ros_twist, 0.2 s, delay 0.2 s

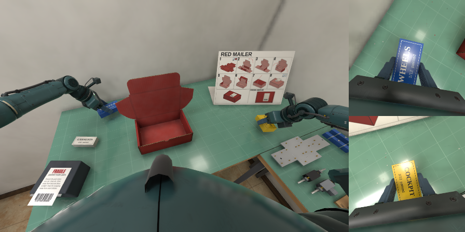R 461 -493 57, 43 -1 -90, -3 -100 -1, 52. L 618 311 66, 25 -36 -90, -83 -56 -1, 56. Base. Head -5 49. Camera 107 -6 550, 66 -5 -75, -8 -100 0

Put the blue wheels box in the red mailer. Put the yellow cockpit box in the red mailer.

right_twist: {linear: {x: -0.002, y: 0.001, z: 0.002}, angular: {x: 0.00, y: 0.00, z: 0.00}}
right_gripper: {position: 0.046}
left_twist: {linear: {x: -0.214, y: -0.022, z: 0.026}, angular: {x: 0.00, y: 0.00, z: 0.65}}
left_gripper: {position: 0.050}
cmd_vel: {linear: {x: 0.000, y: 0.000}, angular: {z: 0.00}}
head: {pan: 0.00, tilt: 0.00}
